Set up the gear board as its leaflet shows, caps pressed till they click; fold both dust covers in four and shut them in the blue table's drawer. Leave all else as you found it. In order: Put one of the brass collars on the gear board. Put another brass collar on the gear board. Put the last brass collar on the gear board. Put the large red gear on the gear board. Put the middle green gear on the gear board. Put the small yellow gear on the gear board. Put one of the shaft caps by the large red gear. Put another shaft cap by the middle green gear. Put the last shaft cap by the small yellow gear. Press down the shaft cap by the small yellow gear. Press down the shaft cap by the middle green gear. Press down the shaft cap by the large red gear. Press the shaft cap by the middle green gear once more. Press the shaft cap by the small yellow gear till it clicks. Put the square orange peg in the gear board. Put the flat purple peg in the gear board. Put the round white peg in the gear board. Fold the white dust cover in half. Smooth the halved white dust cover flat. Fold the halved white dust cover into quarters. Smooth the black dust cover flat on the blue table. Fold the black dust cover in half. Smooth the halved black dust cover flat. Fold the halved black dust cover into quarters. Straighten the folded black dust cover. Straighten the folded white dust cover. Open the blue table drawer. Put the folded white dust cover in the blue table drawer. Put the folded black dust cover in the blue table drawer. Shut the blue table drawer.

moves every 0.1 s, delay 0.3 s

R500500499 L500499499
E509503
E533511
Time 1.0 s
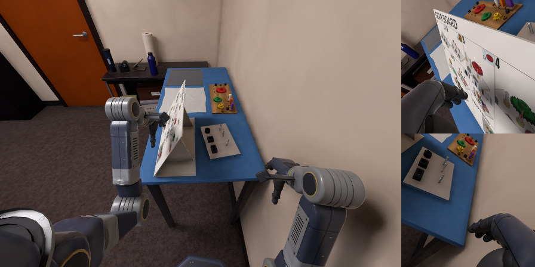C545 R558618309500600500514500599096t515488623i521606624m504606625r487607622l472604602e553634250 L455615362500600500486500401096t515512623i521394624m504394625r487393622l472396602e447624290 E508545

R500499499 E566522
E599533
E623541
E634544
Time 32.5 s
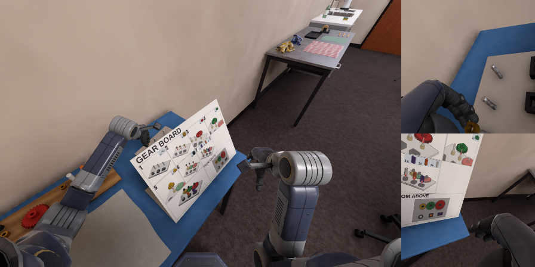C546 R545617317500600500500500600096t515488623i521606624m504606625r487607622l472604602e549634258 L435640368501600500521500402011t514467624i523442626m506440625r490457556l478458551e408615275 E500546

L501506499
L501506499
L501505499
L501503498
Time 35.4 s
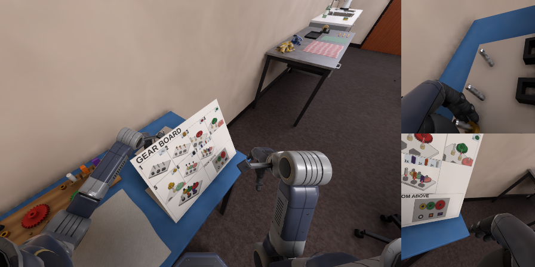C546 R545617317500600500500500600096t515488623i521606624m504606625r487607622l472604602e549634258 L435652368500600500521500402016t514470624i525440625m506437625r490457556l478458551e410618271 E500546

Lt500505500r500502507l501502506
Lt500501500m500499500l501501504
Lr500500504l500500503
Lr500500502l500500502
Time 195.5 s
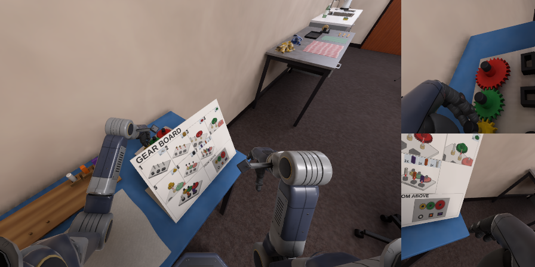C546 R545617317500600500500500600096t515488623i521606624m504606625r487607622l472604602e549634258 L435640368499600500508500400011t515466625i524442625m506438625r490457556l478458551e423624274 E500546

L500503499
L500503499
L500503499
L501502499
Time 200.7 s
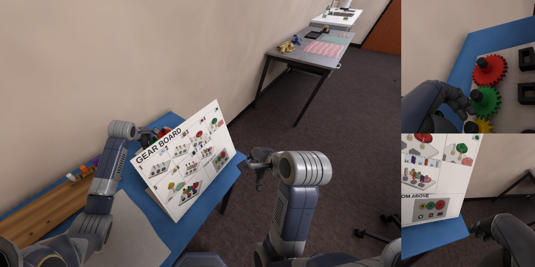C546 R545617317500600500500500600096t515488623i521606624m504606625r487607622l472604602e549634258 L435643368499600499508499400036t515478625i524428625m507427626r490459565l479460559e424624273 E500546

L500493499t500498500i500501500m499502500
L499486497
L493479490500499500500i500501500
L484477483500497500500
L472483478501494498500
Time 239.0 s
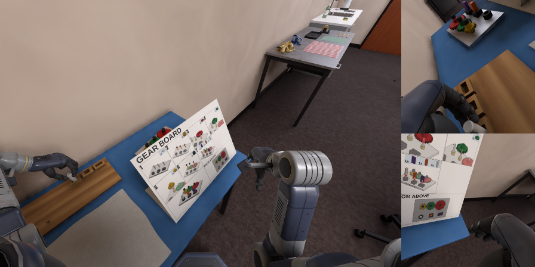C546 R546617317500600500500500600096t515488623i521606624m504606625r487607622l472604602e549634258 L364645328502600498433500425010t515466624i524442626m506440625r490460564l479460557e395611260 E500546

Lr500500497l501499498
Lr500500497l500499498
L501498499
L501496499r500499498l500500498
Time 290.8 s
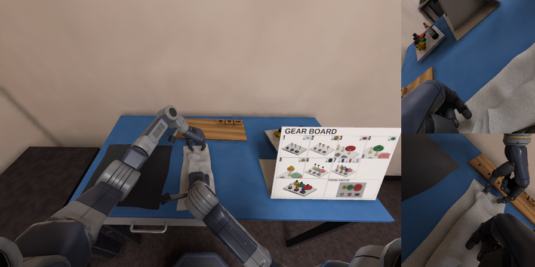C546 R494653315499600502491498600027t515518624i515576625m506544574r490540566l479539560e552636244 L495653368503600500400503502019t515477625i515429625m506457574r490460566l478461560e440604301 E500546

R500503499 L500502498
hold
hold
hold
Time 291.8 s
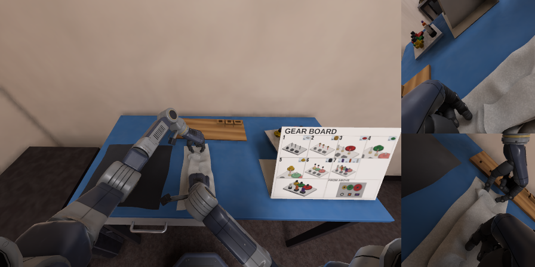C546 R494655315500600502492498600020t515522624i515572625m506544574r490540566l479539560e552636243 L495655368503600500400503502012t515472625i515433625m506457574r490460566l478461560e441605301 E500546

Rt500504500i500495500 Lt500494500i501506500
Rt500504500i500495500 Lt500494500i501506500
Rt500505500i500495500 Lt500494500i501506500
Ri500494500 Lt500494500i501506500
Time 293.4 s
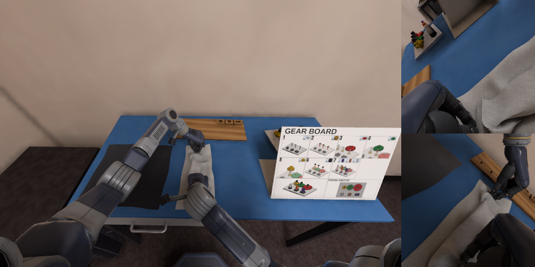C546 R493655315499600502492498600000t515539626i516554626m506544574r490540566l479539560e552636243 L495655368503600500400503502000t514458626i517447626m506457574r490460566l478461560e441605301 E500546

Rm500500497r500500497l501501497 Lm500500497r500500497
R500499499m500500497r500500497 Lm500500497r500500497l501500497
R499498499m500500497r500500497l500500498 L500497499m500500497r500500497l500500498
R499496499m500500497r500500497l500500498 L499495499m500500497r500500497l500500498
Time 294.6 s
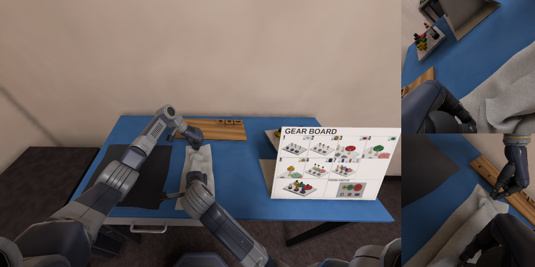C546 R491649315500600502492498600000t516538625i517553626m506545563r490541557l478541551e550636247 L493650368503600500400503502000t514455625i516446626m506455563r490459557l478459552e439604301 E500546

L501500499t501494498i501506498r500501504
Lt501494498m500500501r500500501l500500501
Lm500500499r500500499l500499499
Lm500500498
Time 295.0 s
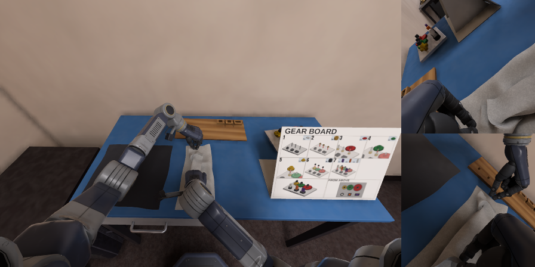C546 R491649315499600502492498600000t516538625i517553626m506545563r490543556l478542551e549636247 L493649368503600500400503502000t514458625i516447626m506456570r490459562l479461556e439604301 E500546

R500500499 Lt501495498r500500499
Li501504499l500500499
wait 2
Lt501496498
Rt501515495
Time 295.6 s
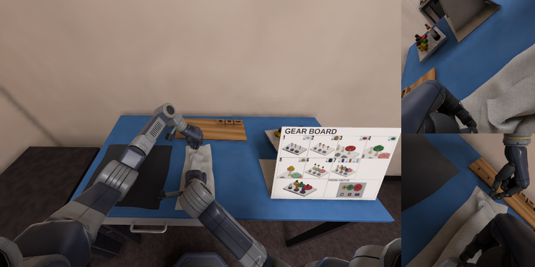C546 R491649315500600502492498600000t515538625i517553626m506545563r490543556l478542551e549636247 L493649368503600500400503502000t514459624i517448626m506456568r490459561l478460555e439604301 E500546

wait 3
L501499498500497501500t501497499i501502499
L501498497500494501500t501505500i500495500m500500502r500500501l501500501
L502498496500491502500t501515501i499485501m500500505r500500504l501501503
L503498496500487503500t500519500i498481500m500500505r500500505
L504498495499484503500t500514500m500500502r500501503l500501503
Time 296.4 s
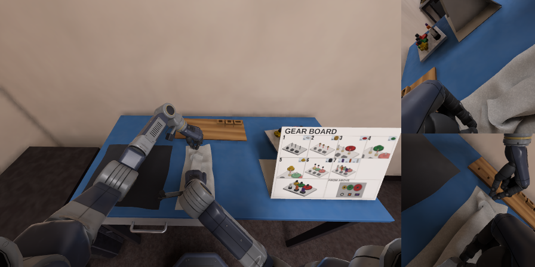C546 R491649315500600502492498600000t515538625i517553626m506545563r490543556l478542551e549636247 L493649368502600500400502499000t514459624i517447626m506456568r490459561l478460555e438605300 E500546

L503498495499484503500m500500501r500500502
L503499496499484504500t500501500i499498500m500500501e496505494
L504499496498483504500
L504498496498483504500
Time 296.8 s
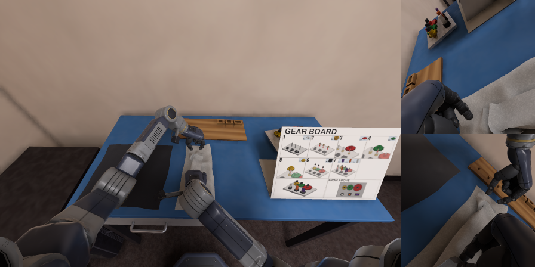C546 R491649315500600502492498600000t515538625i517553626m506545563r490543556l478542551e549636247 L494648367498600499402498478019t515477624i516429626m506457573r490460566l479461559e437610296 E500546

L504499496498484504500
L503499496497484504500
L503499497497484504500
L504499497498484504500
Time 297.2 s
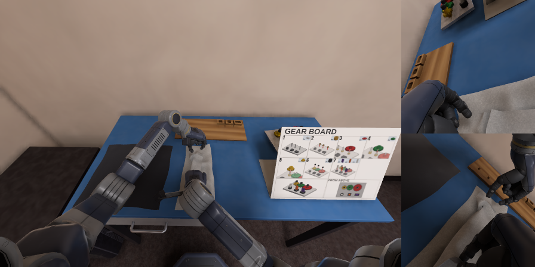C546 R491649315500600502492498600000t515539625i517553626m506545563r490543556l478542551e549636247 L495648365493600495411491455020t515478624i515428626m506457574r490460566l479461559e436612294 E500546

L504499497497484504500
L503499498497484503500
L503499499497484503500
L503500498497484504500
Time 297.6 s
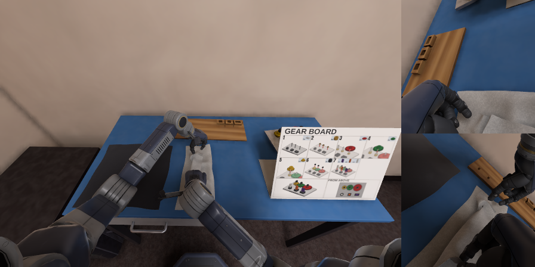C546 R491649315500600502492498600000t515539625i517553626m506545563r490543556l478542551e549636247 L497648364489599488426484435020t515477624i515428626m506457574r490460566l479461559e438613294 E500546

L503499499496484504500
L503499499496484504500
L503499500496484503500
L503501499496484503500
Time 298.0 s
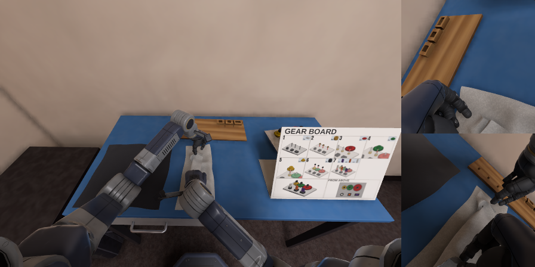C546 R491649315500600502492498600000t515539625i517553626m506545563r490543556l478542551e549636247 L498648363488597480445477420020t515477624i515428626m506457574r490460566l479461559e442612296 E500546

L502502500495484503500
L502505500495485502500
L502509500495487502500
L501513500497492501500
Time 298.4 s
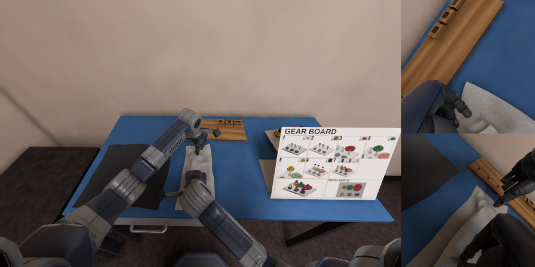C546 R491649315500600502492498600000t515539625i517553626m506545563r490543556l478542551e549636247 L499648363489595471467469411020t515477624i515428626m506457574r490460566l479461559e446609298 E500546

L501514499499497500500
L500509498
hold
Li500499500
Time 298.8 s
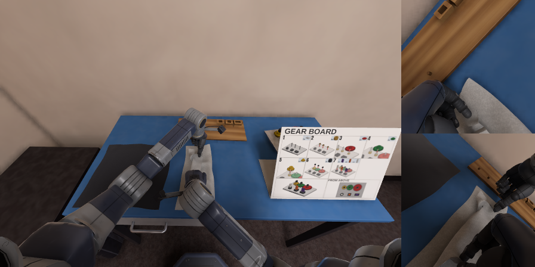C546 R491649315499600502492498600000t515539625i517553626m506545563r490543556l478542551e549636247 L500653363493593464483463409020t515477624i515428626m506457574r490460566l479461559e449609298 E500546

hold
Li500499500
hold
R500499498
R500500497
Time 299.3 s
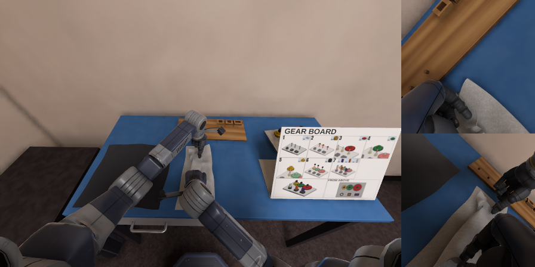C546 R491649315499600502492498600000t515539625i517553626m506545563r490543556l478542551e549636247 L500654364493593464483464408019t515477624i515431625m506457574r490460566l479461559e449609298 E500546

R501501495
R501500493
R500500492 Li499498501
R500500492
R501501492
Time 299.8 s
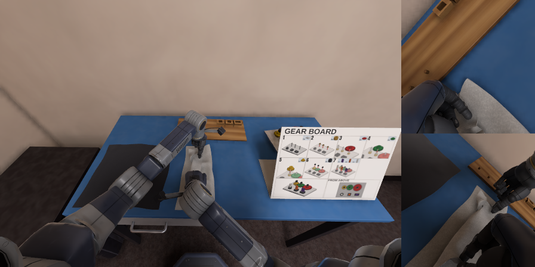C546 R491649314500600502492498600000t515539625i517553626m506545563r490543556l478542551e550636246 L500654364493593464483464408019t515477624i515431625m506457574r490460566l479461559e449609298 E500546

R501501492
R501501492
R501500493 Li499497500
R500500495
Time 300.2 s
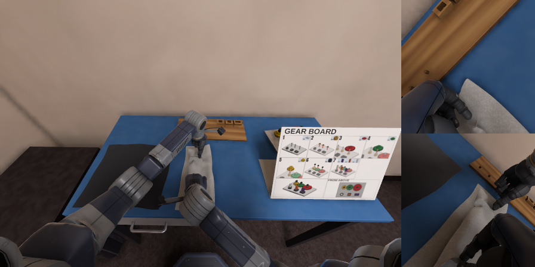C546 R491650311499600502492498600000t515539625i517553626m506545563r490543556l478542551e552636244 L500654364493593464483464408019t515477624i515431625m506457574r490460566l479461559e449609298 E500546

Li500497500
R500500498 Li500497501
hold
Li500496501
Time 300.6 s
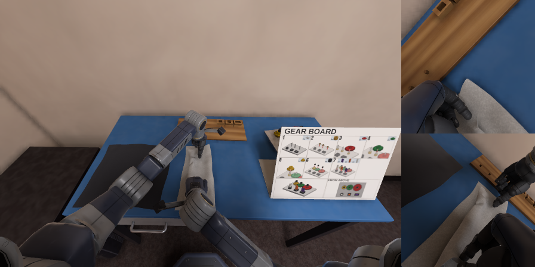C546 R491650309499600502492498600000t515539625i517553626m506545563r490543556l478542551e552636243 L500654364493593464483464408019t515477624i515430625m506457574r490460566l479461559e449609298 E500546

hold
hold
L499503497505500499500e492506495
L499503495510499498500
L499502494514499498500
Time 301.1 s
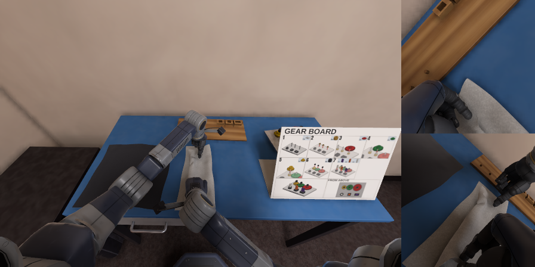C546 R492650308499600502492498600000t515539625i517553626m506545563r490543556l478542551e552636243 L500654364493593464483464408019t515477624i515430625m506457574r490460566l479461559e449609298 E500546

L499502495515499498500i499495500
L500501495514499498500
L500500496512499498500
L500500498507499498500
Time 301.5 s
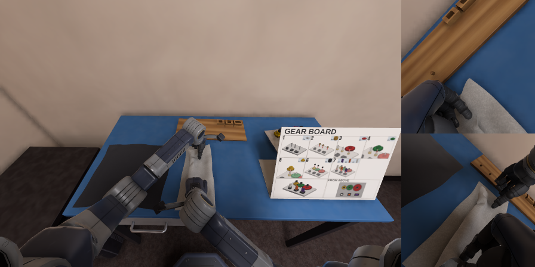C546 R492650308499600502492498600000t515539625i517553626m506545563r490543556l478542551e553636243 L500655363497598483484482403020t515477624i515429626m506457574r490460566l479461559e443616291 E500546

L500500498503500499500i500502500
L500499499i500503500
Li500503500
hold
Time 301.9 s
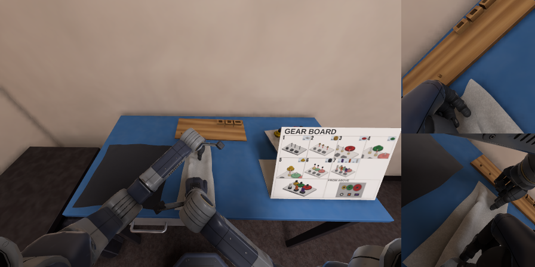C546 R492650308499600502492498600000t515539625i517553626m506545563r490543556l478542551e553636243 L500655363499600494485494401021t515477624i515426625m506457574r490460566l479461559e441621286 E500546

hold
R500500502 L500499500t500496500i500505500
R500500504 L500499501
R500500504 L501500502t500496500i500506500
R500499504 L501500502t500497500i500506500
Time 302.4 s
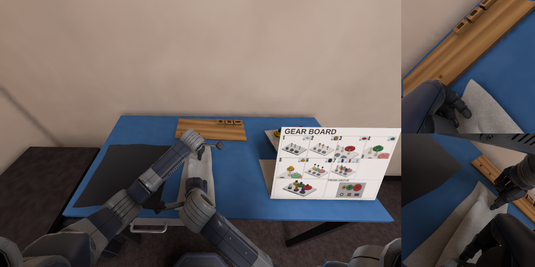C546 R492650308499600502492498600000t515539625i517553626m506545563r490543556l478542551e552636243 L500655363499600494484494401019t515477624i515429625m506457574r490460566l479461559e441621286 E500546

R501499505 L501499502t500497500i500506500
R501499505 L501499502t500497500i500506500
R500500504 L500499502t500496500i501506500
R500500504 L500499502i501506500
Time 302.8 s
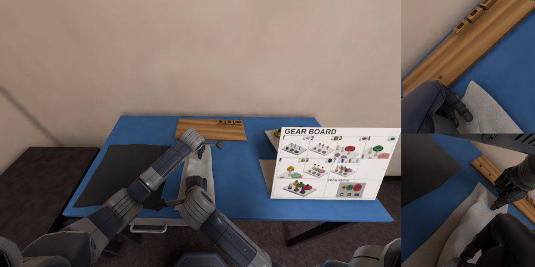C546 R492650311500600502492498600000t515539625i517553626m506545563r490543556l478542551e552636244 L500655364499600494484494401011t515472624i515436626m506457574r490460566l479461559e441620287 E500546

R500500505 L501499502t500496500i501506500
R500499505 Lt500496500i501506499
R500499504 L501500501t500496500i501506499
R500499503 L501500502t500496500i501505499
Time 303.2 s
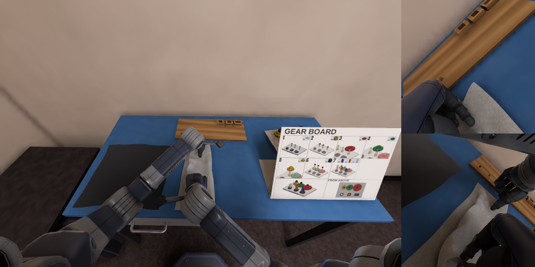C546 R492650313500600502492498600000t515539625i517553626m506545563r490543556l478542551e551636245 L500655365499600494484494401003t515468624i516444626m506457574r490460566l479461559e442619288 E500546

R500500502 L500499501t500496500
Lt500496500i500503499
Lt500495500
Lt500494500
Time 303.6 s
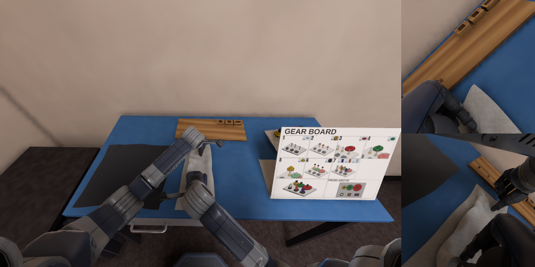C546 R492650315500600502492498600000t515539625i517553626m506545563r490543556l478542551e550636246 L500655366499600494484494401000t515464624i517450625m506457574r490460566l479461559e442619288 E500546

Lt500493500
Lt500492499
Li500502500
Lt501492497i501506498m500500499r500500499
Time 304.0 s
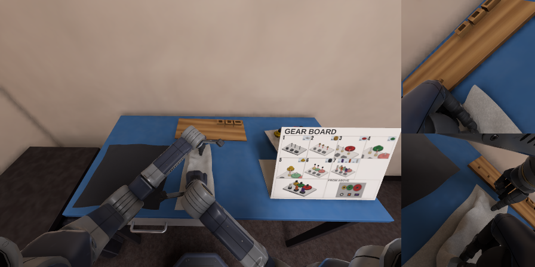C546 R492650315499600502492498600000t515539625i517553626m506545563r490543556l478542551e550636246 L500655366499600494484494401000t515461625i517450625m506457574r490460566l479461559e442619288 E500546

Lt502489496i502511496m500500497r500500497l500499498
Lt502486495i502514495l501500497
Lt502483495i502513495m500500497r500500497l501499497
Lm500500497r500500497l501499497
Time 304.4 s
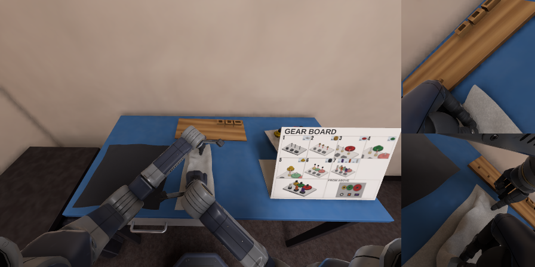C546 R492650315499600502492498600000t515539625i517553626m506545563r490543556l478542551e550636246 L500655366499600494484494401000t514459625i517449625m506456574r490460566l479461559e442619288 E500546

Lm500500497r500500497
Lm500500497r500500497l500500498
Lm500500497r500500497l500500498
Lm500500497l500500498
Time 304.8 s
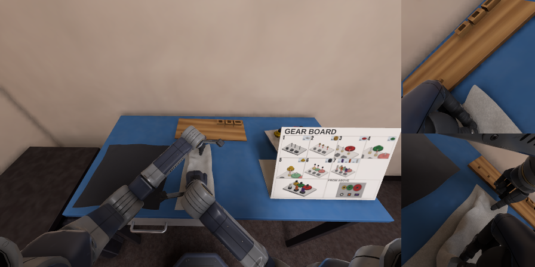C546 R492650315499600502492498600000t515539625i517553626m506545563r490543556l478542551e550636246 L500655366499600494484494401000t514458625i517449625m506456569r490460562l479460555e442619288 E500546

Lm500500497r500499497l500499498
Lm500500497
Lm500499498l500499499
Lr499499499l500499499
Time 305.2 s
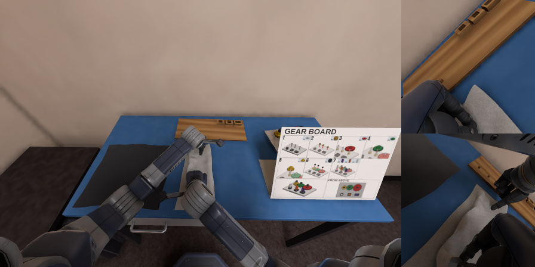C546 R492650315499600502492498600000t515539625i517553626m506545563r490543556l478542551e550636246 L500655366499600494484494401000t514458625i517449626m506456565r490460558l479460553e442619288 E500546

R500499499
R500498499 L500497499r499498499
R499497498 L500495499
R498496497 L500491499
R497495497 L500489499
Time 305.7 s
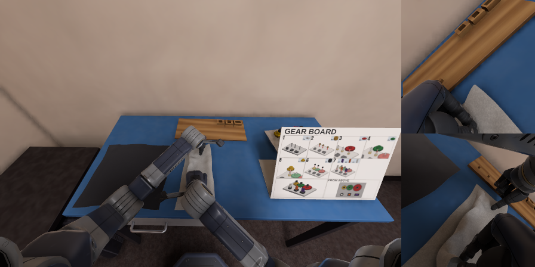C546 R492650315500600502492498600000t515539625i517553626m506545563r490543556l478542551e550636246 L500655366499600494484494401000t514458625i517449626m506455563r490458556l478458551e442619288 E500546

R495494496 L500487498500502500500
R495493495 L499487497501506500500
R495493494 L498489496502510500500
R494494494 L498491495502513500500
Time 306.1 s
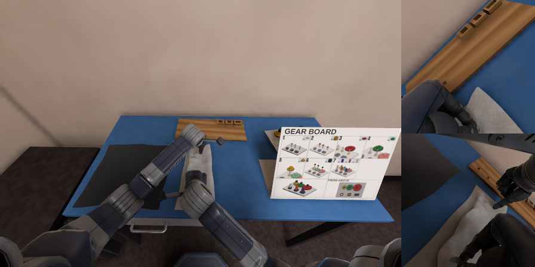C546 R490648314500600502492498600000t515539625i517553626m506545563r490543556l478542551e549636248 L500650366499600494483494402000t514458625i517449626m506455563r489457556l478458551e442618289 E500546

R494494494 L497493494502514499500t502494498i501505499l500500501
R495495494 L497494494502515499500t501498498i500501499m500501504r500501503l501501503
R494495493 L497494494502515499500i501502499m500501506r500502506l501502505e488500498
R494495493 L497493494502514499500t501495498i501504499m500501506
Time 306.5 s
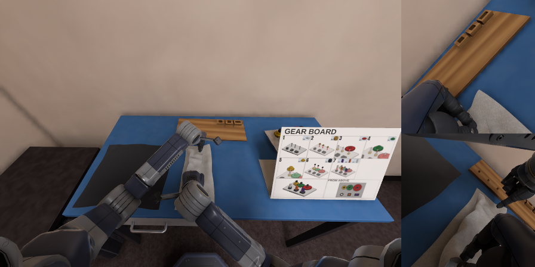C546 R488646312499600502492498600000t515539625i517553626m506545563r490543556l478542551e548635249 L499647365499600497468497405000t514458625i517449626m506455563r489457556l478458551e438619288 E500546

R493496494500499500500 L497493494501514500500i501505499m500500503
R493497494500497500500 L498494494500515500500t501495498m500499500r501500500
R494498495499494500500 L498493494500515500500r500500499l500500499
R494499496499492500500 L497493493500514500500m500500499
